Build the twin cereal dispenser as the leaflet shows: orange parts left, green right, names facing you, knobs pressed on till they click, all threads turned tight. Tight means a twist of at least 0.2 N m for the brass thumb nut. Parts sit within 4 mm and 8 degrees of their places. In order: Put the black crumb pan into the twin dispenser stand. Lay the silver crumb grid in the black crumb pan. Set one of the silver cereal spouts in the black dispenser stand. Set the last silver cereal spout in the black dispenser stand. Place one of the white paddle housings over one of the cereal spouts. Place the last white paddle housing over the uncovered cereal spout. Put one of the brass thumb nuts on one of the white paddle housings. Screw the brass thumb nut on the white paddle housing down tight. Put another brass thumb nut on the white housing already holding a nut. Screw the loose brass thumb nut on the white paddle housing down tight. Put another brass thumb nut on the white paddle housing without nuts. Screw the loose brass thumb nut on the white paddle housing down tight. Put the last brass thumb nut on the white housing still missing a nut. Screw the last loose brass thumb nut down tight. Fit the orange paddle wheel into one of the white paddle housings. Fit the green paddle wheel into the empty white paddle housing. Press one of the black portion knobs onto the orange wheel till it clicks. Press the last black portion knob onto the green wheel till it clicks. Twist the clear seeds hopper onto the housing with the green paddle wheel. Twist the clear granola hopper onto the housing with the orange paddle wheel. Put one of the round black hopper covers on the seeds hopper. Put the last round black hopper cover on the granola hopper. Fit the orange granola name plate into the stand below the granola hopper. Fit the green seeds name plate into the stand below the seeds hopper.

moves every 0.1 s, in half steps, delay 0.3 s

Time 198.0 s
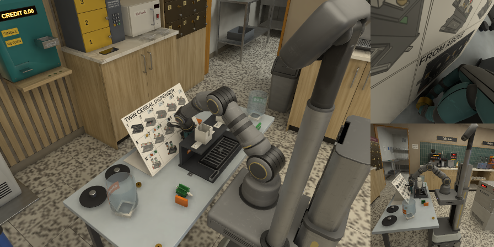C535 R503714515496596471545527585001t513530604i513550605m505537557e531614453

R496458502
R496458504m500501498
R498470502
hold
hold
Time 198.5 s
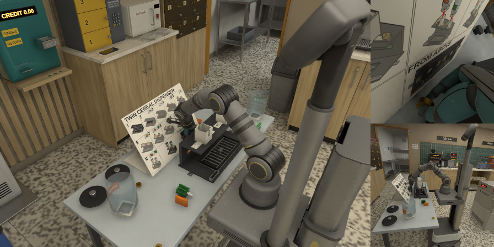C535 R502707515496596471545527585002t513529604i513550605m506537554e533611451

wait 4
R500500500
hold
hold
R492474499
R483450493
R468438475500496502500
